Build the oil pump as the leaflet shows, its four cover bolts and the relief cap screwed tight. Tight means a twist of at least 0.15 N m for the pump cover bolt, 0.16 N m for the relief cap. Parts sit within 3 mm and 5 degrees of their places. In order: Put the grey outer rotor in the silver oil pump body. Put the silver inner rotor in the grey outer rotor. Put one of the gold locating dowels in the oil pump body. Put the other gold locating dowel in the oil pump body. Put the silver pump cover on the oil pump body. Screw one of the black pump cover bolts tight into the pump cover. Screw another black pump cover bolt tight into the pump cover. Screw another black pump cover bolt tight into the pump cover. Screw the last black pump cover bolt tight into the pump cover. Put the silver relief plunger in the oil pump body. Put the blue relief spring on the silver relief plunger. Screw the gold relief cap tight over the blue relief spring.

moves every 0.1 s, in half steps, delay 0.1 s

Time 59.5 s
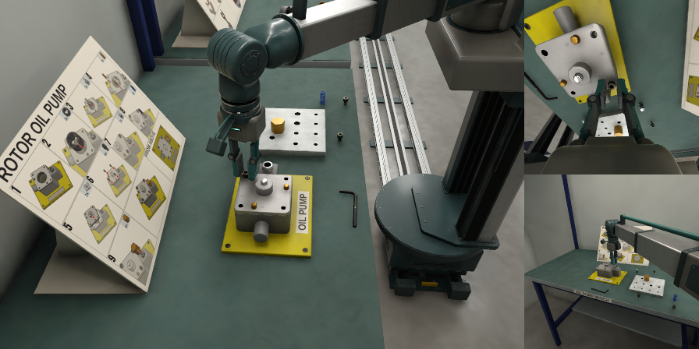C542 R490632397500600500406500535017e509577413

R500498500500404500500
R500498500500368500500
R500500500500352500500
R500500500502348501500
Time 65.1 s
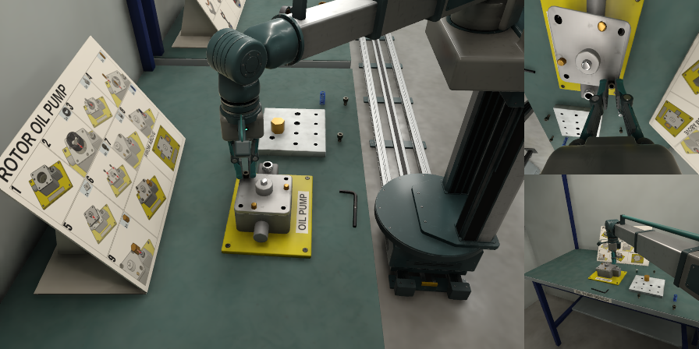C542 R490632397500600500401500511011e509577413

R500500500500558500500
hold
hold
hold
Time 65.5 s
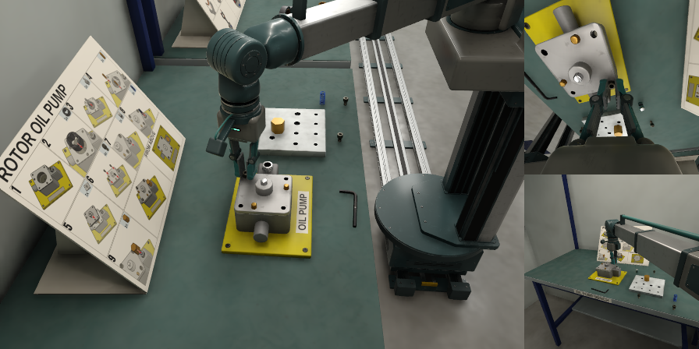C542 R490632397500600500407500536011e509577413

hold
R500500500500500500510
R500500500500500500506
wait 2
R500500500500474500500
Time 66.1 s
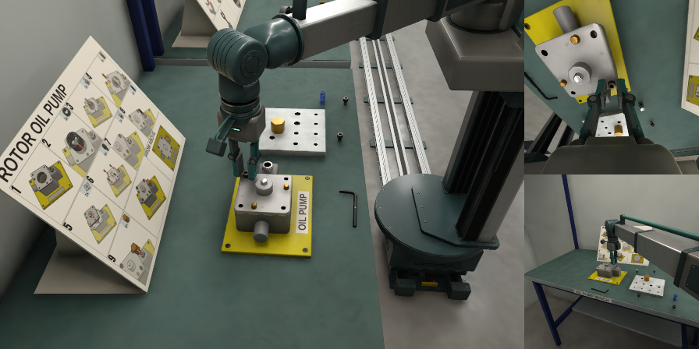C542 R490632397500600500407500536017e509577413

R500500500500428500500
R500500500500382500500
R500500500500358500500
R500500500500350500500
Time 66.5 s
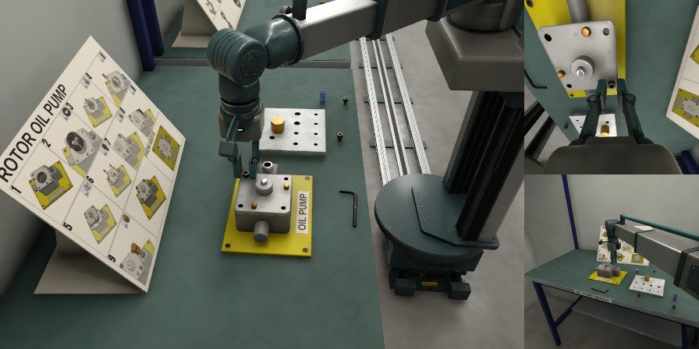C542 R490632397500600500400500495017e509577413

R500500500500348500500
R500500500500346500500
R500500500500346500500
R500500500500346500500
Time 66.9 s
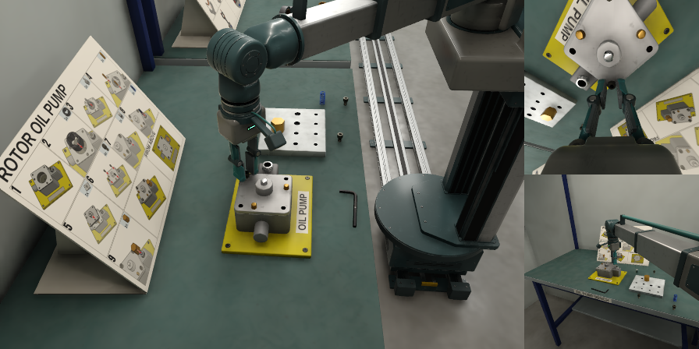C542 R490632397500600500439500421017e509577413

R500500500500346500500
R500500500500348500500
R500500500500348500500
R500500500500348500500
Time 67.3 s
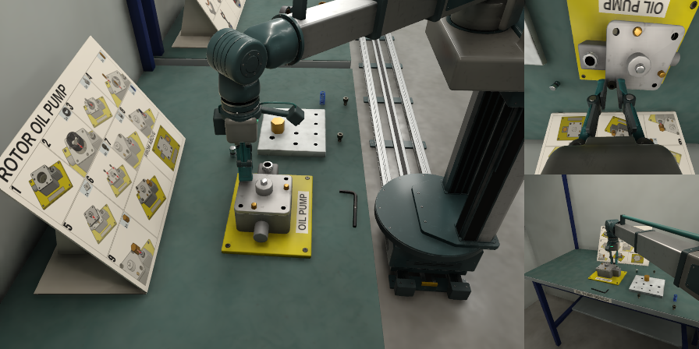C542 R490632397500600500522500402017e509577413

R500500500500346500500
R500500500502346501500
R500500500502346501500
R500500500500346500500
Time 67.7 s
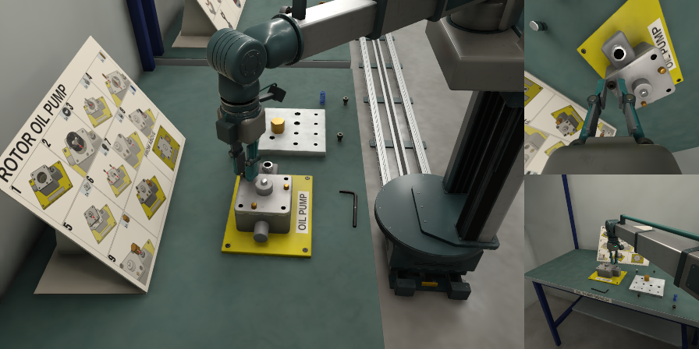C542 R490632397500600500589500454017e509577413

R500500500500346500500
R500500500500346500500
R500500500500348500500
R501500498500348500500
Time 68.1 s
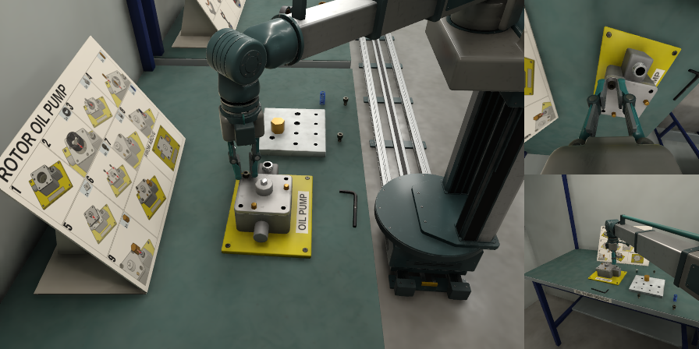C542 R490632397500600500592500539017e509577413

R500500500500348500500
R500500500500346500500
R500500500499346502500
R500500500500372500500
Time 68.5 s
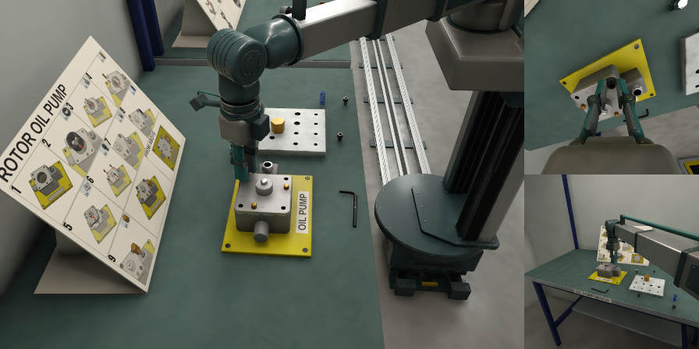C542 R490632397500600500530500595017e508577413

R500500500500420500500
R500500500500464500483
hold
hold
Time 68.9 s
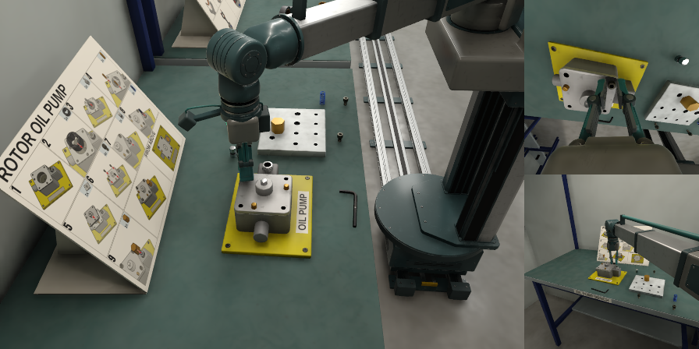C542 R490632397500600500484500599014e509577413

hold
hold
hold
R500500500500526500500
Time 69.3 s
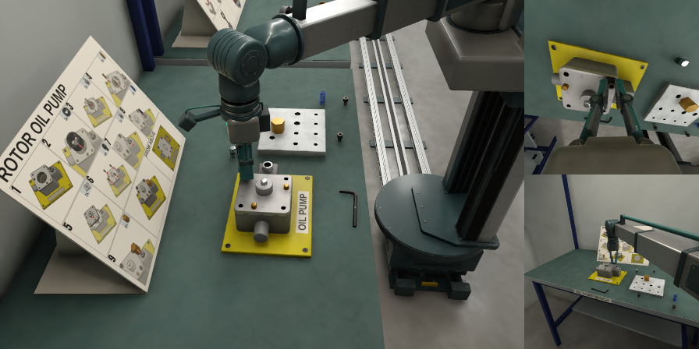C542 R490632397500600500484500599011e509577413

R500500500500572500500
R500500500500616500500
R500500500500642500500
R500500500500650500500
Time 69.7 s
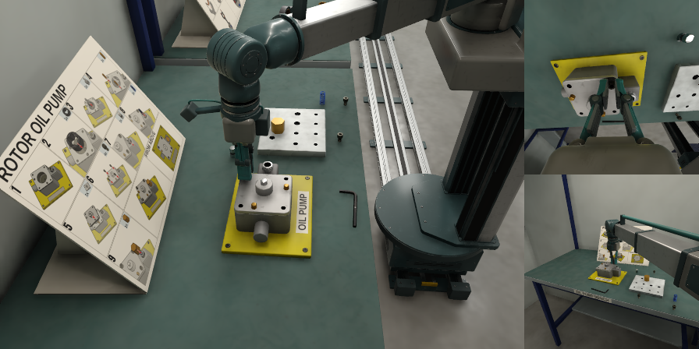C542 R490632397500600500535500594011e509577413

R500500500500652500500
R500500500500654500500
R500500500500654500500
R500500500500654500500
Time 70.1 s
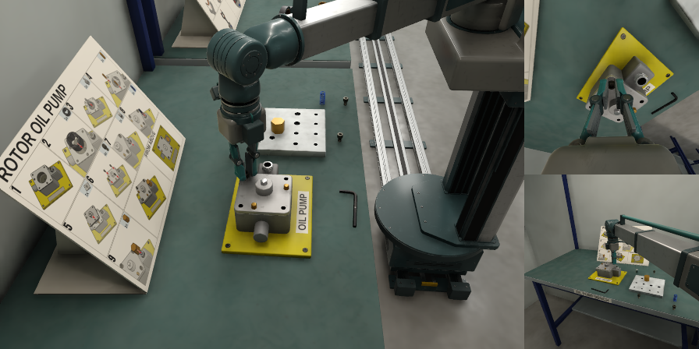C542 R490632397500600500594500533011e509577413

R500500500498652499500
R500500500498652499500
R500500500498654499500
R500500500500654500500
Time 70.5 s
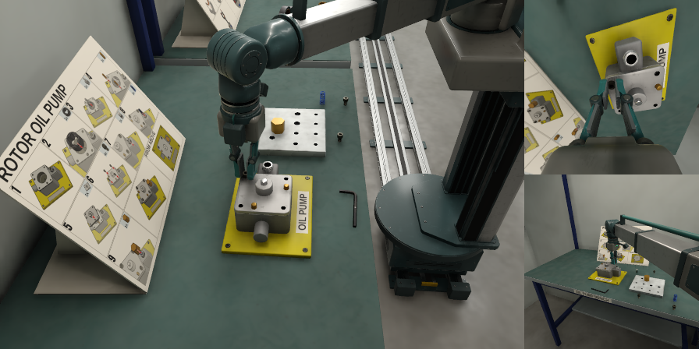C542 R490632397500600500586500449011e509577413

R500500500500654500500
R500500500500652500500
R500500500500654500500
R500500500498654499500
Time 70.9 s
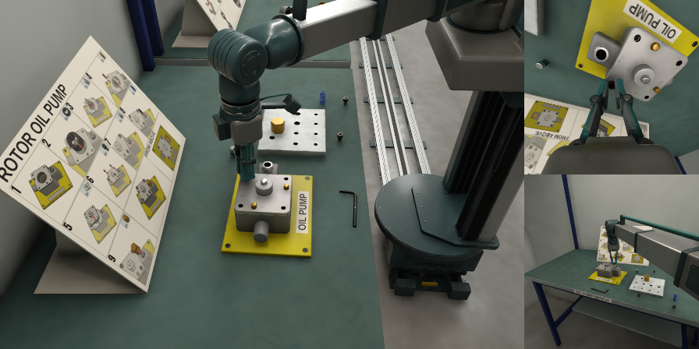C542 R490632397500600500517500401011e509577413

R500500500498654499500
R500500500498652499500
R500500500500652500500
R500500500500654500500
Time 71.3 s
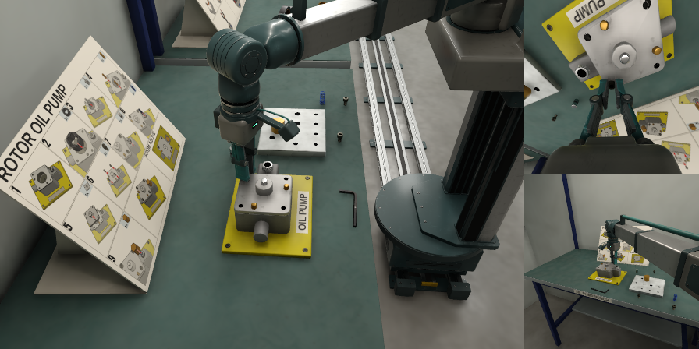C542 R490632397500600500435500424011e509577413

R500500500500654500500
R500500500500654500500
R500500500500654500500
R500500500500628500500
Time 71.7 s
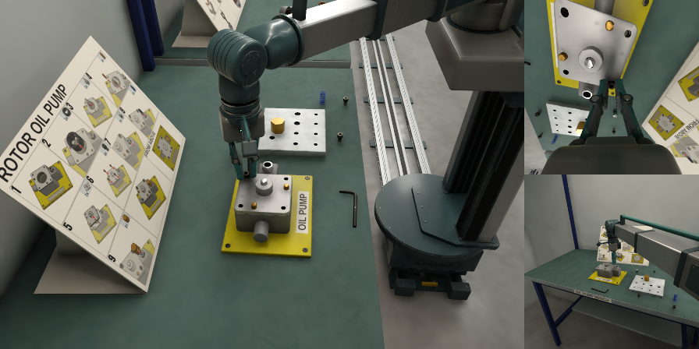C542 R490632397500600500400500501011e509577413

R500500500500580500500
R500500500500536500500
hold
hold
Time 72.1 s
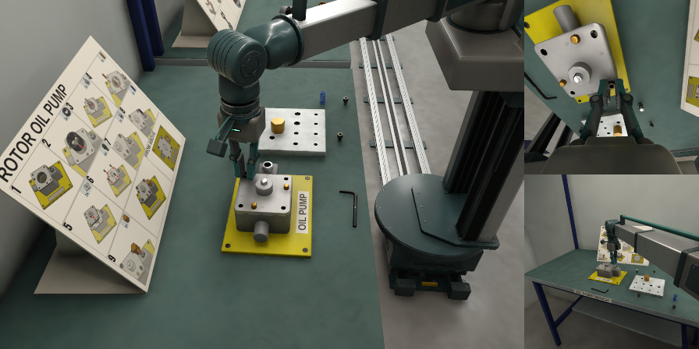C542 R490632397500600500407500536011e509577413

hold
R500500500500500500510
R500500500500500500506
hold
hold
